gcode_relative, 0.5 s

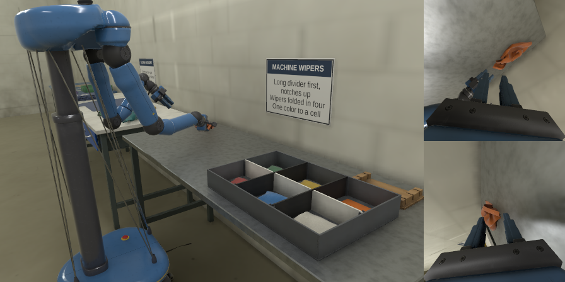R 660 111 52, 65 63 -43, -31 -31 -90, 40. L 493 260 189, 63 -23 -74, 74 48 47, 26. Base. Camera -255 -1512 512, 48 83 -29, 86 -52 -5

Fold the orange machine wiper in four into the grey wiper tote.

T1 G91 G1 X14.0 Y15.4 Z-12.3 A1.8 B-0.9 C-6.1 S39.7
